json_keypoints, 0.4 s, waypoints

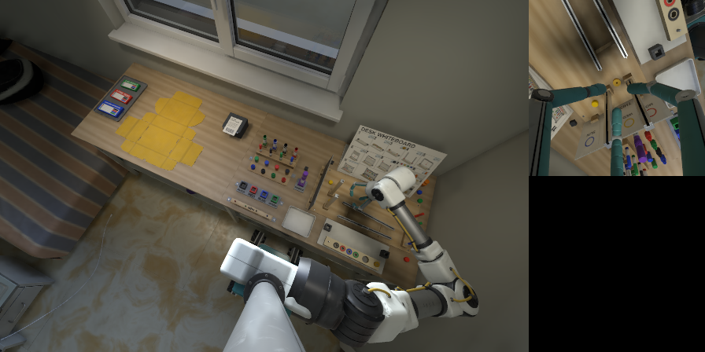R 459 -238 225, -1 14 -99, -51 85 13, 35, tips 0 -24 200, 21 12 199, -21 12 200. Base. Camera 26 13 1254, 33 16 -93, 42 -91 -1
{"arm": {"points": [459.7, -255.8, 343.5, 472.7, -261.9, 221.2, 444.5, -215.0, 228.3], "thumb": [0.0, -24.2, 199.6], "index": [20.7, 11.5, 199.4], "middle": [-21.0, 12.1, 199.6]}, "base": [0.0, 0.0, 0.000]}

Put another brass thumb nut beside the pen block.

{"arm": {"points": [483.1, -191.6, 263.1, 505.7, -187.3, 142.1, 459.9, -156.7, 147.3], "thumb": [0.0, -24.8, 199.4], "index": [20.7, 11.6, 199.3], "middle": [-20.4, 12.6, 199.5]}, "base": [0.1, 0.4, 0.000]}
